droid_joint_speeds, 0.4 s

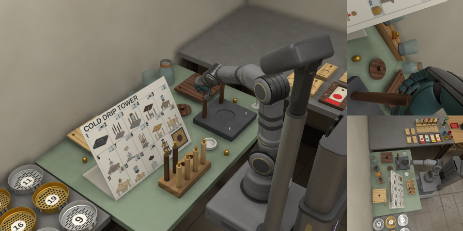R joints -8 0 -30 119 -29 20 -4, 455 -207 168, -4 -45 -89, 100 -8 0, 26, tips 12 20 104, 20 59 105, 6 59 105. Torso joints 436. Base. Camera -352 1017 1237, 48 -61 -63, -79 -62 -1

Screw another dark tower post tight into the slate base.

[0.10, -0.12, 0.20, 0.31, -1.87, -0.20, 1.28, 0.67, 0.000, 0.000, 0.000, 0.000, 0.000, 0.000, 0.000, 0.000, 0.000, 0.000, 0.000, 0.000, 0.000]
